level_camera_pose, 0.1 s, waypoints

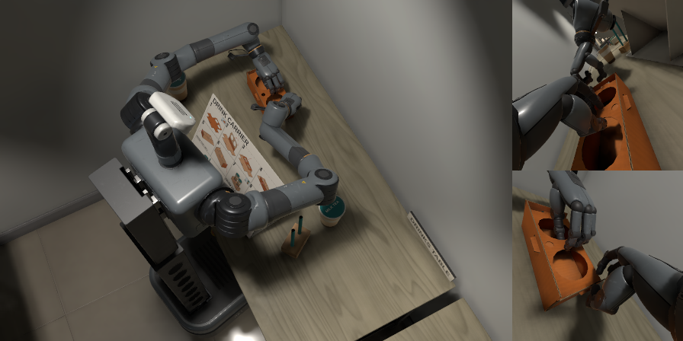R 48 1723 1059, 6 99 10, 50 -12 86, 11, tips 22 29 105, 26 69 109, 6 44 75, -13 40 67. L -15 1728 1163, 23 92 -30, -53 38 75, 16, tips 17 -29 124, 25 -64 125, 6 -59 121, -14 -63 121. Base. Camera 1792, -4 90 43, 100 4 0
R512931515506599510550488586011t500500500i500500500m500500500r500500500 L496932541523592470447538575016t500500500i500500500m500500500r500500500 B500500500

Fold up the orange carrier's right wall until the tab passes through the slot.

R511932518506599510550489586020t495490506r500501500 L496933540522593469446538575001t502492498m500496504
